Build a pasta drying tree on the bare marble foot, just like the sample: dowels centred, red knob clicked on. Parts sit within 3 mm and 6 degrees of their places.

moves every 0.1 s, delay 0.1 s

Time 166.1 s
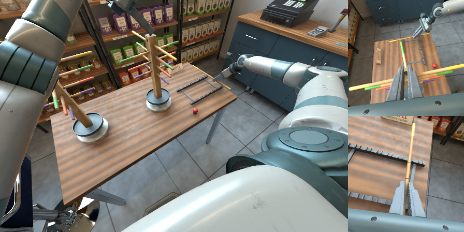C551 R574644453463579548575495566008e625568341 L478553411553577536556500417009e421539312

R474443509511478497500
R471445508512479498500
R470447506512478498500
R469449504512479498500
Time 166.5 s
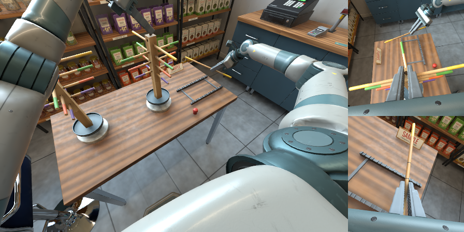C551 R566625456453575547556483581008e624565343 L478553411553577536556500417009e421539312

R469450502512478498500
R469451500512479498500
R471452499512479498500
R472453497511479499500
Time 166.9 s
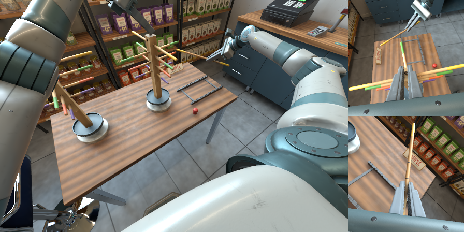C551 R556609458444570544533470589008e620563346 L478553411553577536556500417009e421539312

R473454496511479499500
R475454495512478499500
R476455495512478499500
R479455495512479499500e479489516
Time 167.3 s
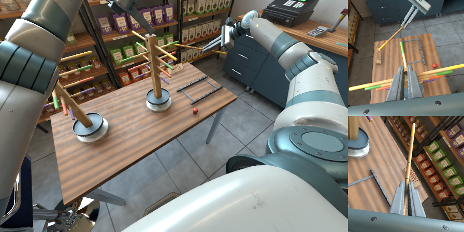C551 R547593457434565538510457590008e616562350 L478553411553577536556500417009e421539312

R480456496512479499500
R482457496512479499500
R482459496512479499500
R483461496512479499500
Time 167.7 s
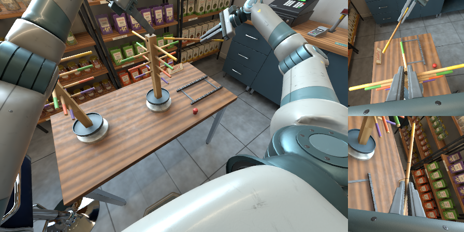C551 R540579456427561529487445582008e609558355 L478553411553577536556500417009e421539312

R483463495512479499500
R482465494512479499500
R480471490510481499500
R478479487509484499500
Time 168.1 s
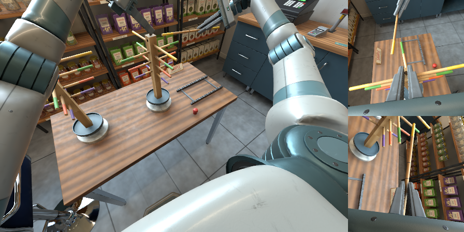C551 R535566455421559519467434568008e599552362 L478553411553577536556500417009e421539312

R477488483506489499500
R478494482
R482498483
R489498489500499501500
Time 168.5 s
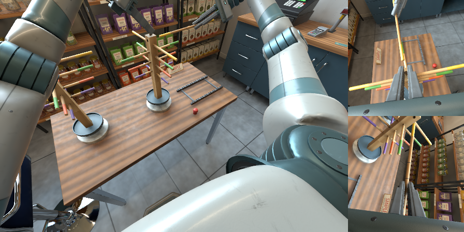C551 R527561451420559511457430556008e595550364 L478553411553577536556500417009e422539312

R495498494
hold
hold
hold
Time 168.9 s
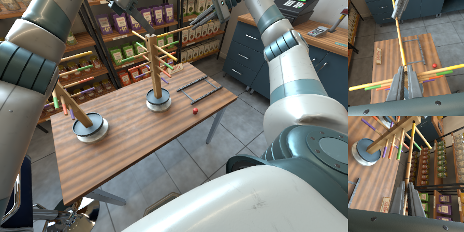C551 R524561449419558511457429556008e596552363 L478553411553577536556500417009e421539312

R499499496501500500509
R498499495
R495499493500500500500
R492499491
